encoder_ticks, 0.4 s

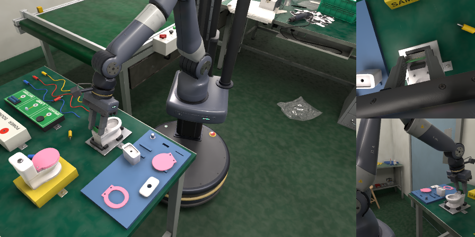R joints 35 27 91 6 41 -15, 483 -275 891, 35 -15 -92, -41 -91 0, 34. Torso joints 385. Base. Camera 1012 57 1513, -71 -8 -69, -17 98 6
2445,2351,3081,2121,2511,1879,34,385,0,0,2048

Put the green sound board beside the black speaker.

2446,2348,3081,2122,2514,1878,28,384,0,0,2048
